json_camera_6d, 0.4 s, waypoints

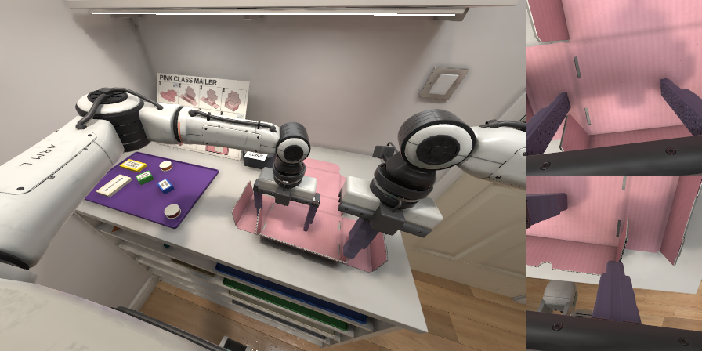R 185 159 375, -8 79 61, 93 28 -24, 0. L 56 126 510, 0 72 69, 95 22 -24, 127. Base. Head 17 43. Camera 454, 0 -73 -68
{"right": {"position": [0.185, 0.159, 0.375], "rotation": [0.361, -0.546, 0.756, 0.929, 0.284, -0.238], "gripper": 0.000}, "left": {"position": [0.056, 0.126, 0.510], "rotation": [0.322, -0.653, 0.685, 0.947, 0.219, -0.236], "gripper": 0.127}, "base": [0.000, 0.000, 0.000], "head": [0.302, 0.750]}

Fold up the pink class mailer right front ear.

{"right": {"position": [0.200, 0.141, 0.407], "rotation": [0.362, -0.583, 0.727, 0.930, 0.283, -0.237], "gripper": 0.000}, "left": {"position": [0.054, 0.132, 0.513], "rotation": [0.333, -0.643, 0.689, 0.943, 0.227, -0.244], "gripper": 0.128}, "base": [0.000, 0.000, 0.001], "head": [0.300, 0.750]}
